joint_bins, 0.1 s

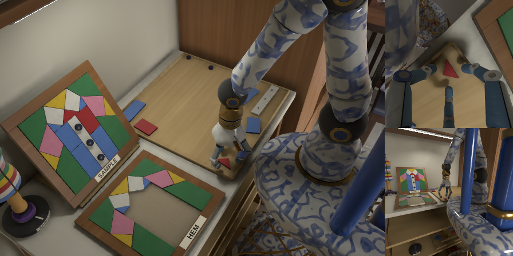R joints -19 11 13 143 -5 26 7, 292 143 35, 0 0 -100, 87 49 0, 56, tips 0 -35 146, 32 18 146, -31 18 146. Torso joints 527. Base. Camera -59 680 845, 46 -51 -73, -75 -66 -1

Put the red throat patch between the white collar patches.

127 131 127 128 126 125 129 62 128 131 128 126 127 128 130 127 128 128 128 128 128
